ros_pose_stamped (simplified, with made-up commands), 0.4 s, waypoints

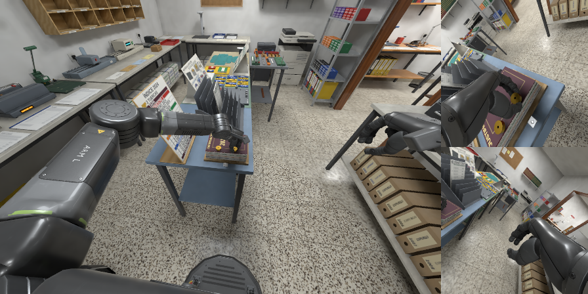R 388 -322 341, 34 -1 -94, 94 -2 34, 14, tips 15 32 124, 23 61 125, 6 62 126, -10 40 66, -22 39 59. L 579 13 82, 0 1 -100, -88 47 1, 20, tips 15 -30 124, 23 -65 125, 6 -64 125, -10 -43 56, -22 -42 51. Base. Head 8 45. Camera 73 10 601, 70 10 -71, 14 -99 0
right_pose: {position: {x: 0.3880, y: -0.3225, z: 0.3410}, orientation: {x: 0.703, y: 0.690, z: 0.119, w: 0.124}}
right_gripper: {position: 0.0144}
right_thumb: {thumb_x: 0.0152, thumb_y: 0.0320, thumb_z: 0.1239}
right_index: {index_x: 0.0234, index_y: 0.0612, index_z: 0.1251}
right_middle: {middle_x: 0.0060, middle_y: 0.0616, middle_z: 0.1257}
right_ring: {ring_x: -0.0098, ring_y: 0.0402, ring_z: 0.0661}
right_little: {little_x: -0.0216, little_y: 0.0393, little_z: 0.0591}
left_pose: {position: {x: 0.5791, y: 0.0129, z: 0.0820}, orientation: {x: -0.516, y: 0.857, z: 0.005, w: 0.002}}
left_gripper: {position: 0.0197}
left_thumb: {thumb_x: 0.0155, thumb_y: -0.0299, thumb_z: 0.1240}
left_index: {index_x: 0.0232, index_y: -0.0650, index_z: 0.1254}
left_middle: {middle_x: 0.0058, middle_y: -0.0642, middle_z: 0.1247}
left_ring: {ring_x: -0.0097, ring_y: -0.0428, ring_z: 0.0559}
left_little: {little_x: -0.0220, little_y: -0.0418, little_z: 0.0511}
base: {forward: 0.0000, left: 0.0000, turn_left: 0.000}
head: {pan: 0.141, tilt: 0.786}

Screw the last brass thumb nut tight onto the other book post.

right_pose: {position: {x: 0.3881, y: -0.3234, z: 0.3410}, orientation: {x: 0.703, y: 0.690, z: 0.120, w: 0.123}}
right_gripper: {position: 0.0148}
right_thumb: {thumb_x: 0.0152, thumb_y: 0.0318, thumb_z: 0.1239}
right_index: {index_x: 0.0233, index_y: 0.0611, index_z: 0.1251}
right_middle: {middle_x: 0.0059, middle_y: 0.0620, middle_z: 0.1251}
right_ring: {ring_x: -0.0098, ring_y: 0.0402, ring_z: 0.0662}
right_little: {little_x: -0.0214, little_y: 0.0393, little_z: 0.0591}
left_pose: {position: {x: 0.5789, y: 0.0125, z: 0.0810}, orientation: {x: -0.313, y: 0.950, z: 0.000, w: -0.001}}
left_gripper: {position: 0.0051}
left_thumb: {thumb_x: 0.0155, thumb_y: -0.0440, thumb_z: 0.1200}
left_index: {index_x: 0.0223, index_y: -0.0585, index_z: 0.1239}
left_middle: {middle_x: 0.0057, middle_y: -0.0561, middle_z: 0.1218}
left_ring: {ring_x: -0.0098, ring_y: -0.0430, ring_z: 0.0558}
left_little: {little_x: -0.0217, little_y: -0.0418, little_z: 0.0511}
base: {forward: 0.0000, left: 0.0001, turn_left: 0.000}
